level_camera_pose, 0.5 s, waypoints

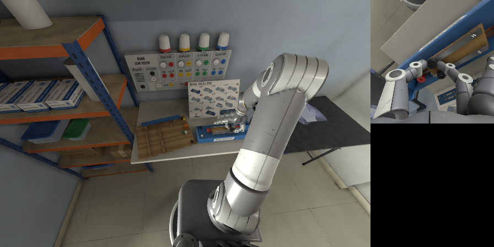R 337 739 527, 0 100 0, -84 0 55, 22, tips 0 -24 176, 30 124 157, 0 21 178, -30 124 157. Base. Camera 1683, 0 79 61, 100 0 0
R584685382500600500416500555022t500500500i500500500m500500500r500500500 B500500500

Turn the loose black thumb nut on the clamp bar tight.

R584685382500600500417499555003t500533484i500485512m500455474r500486511
